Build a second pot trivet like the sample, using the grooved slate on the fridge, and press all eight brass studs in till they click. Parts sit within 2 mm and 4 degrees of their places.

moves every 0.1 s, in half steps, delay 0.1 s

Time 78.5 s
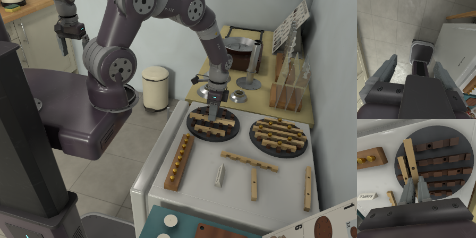C539 R540660458498599490529510595013e506550437 L402619503500600501596500473094e385507463

R498502500
hold
hold
R498504498
R500512498
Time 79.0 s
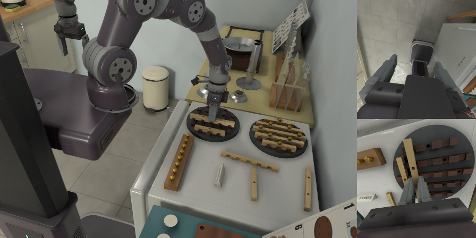C539 R540661458498599490529511595013e506551437 L402619503500600501596500473094e385507463

R500516498
R500514498502502498500
R498512500
R498510500
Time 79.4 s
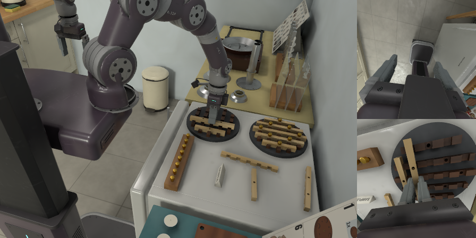C539 R540664458498599490529510595013e507553438 L402619503500600501596500473094e385507463

R498506500
R500502502
R500500502
R500500502502500500500
